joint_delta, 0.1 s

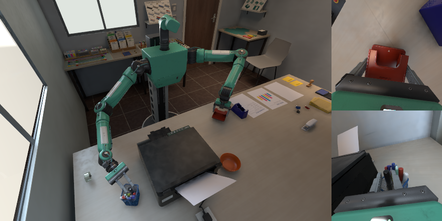R joints 41 57 -38 60 -44 28 111, 788 -577 129, 91 33 -24, 31 -94 -11, 29. L joints 97 53 -117 112 -95 68 3, 524 271 64, 0 -1 -100, 83 56 0, 101. Torso joints 578. Base. Camera 1160 -536 927, -67 32 -67, 45 89 -2

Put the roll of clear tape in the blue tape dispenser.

R473559493560509486534523 L532534512536516534496490 B500500500
